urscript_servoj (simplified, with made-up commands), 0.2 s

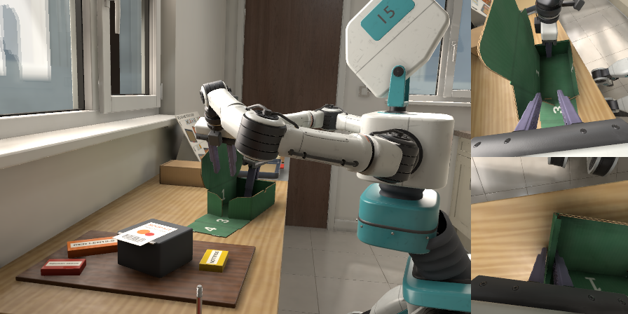R joints 99 25 -99 86 -89 80 -122, 543 -99 796, 16 2 -99, -5 100 1, 15. L joints 102 47 -85 92 -66 77 -38, 518 132 932, 13 -50 -86, -99 -13 -7, 40. Torso joints 207. Base. Camera -40 1168 1163, 45 -88 -16, -89 -46 3
right: servoj([1.7226, 0.4329, -1.7271, 1.4939, -1.5507, 1.3963, -2.1305])
right: rq_move(225)
left: servoj([1.7793, 0.8252, -1.4802, 1.6009, -1.1521, 1.3389, -0.6570])
left: rq_move(175)
set_torso([0.207])
set_base([0.000, 0.000, 0.0000])

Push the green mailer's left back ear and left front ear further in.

right: servoj([1.7107, 0.4284, -1.7405, 1.4891, -1.5664, 1.3872, -2.1279])
left: servoj([1.7765, 0.7218, -1.4715, 1.3165, -1.1490, 1.4568, -0.8945])
set_base([0.000, 0.000, -0.0001])
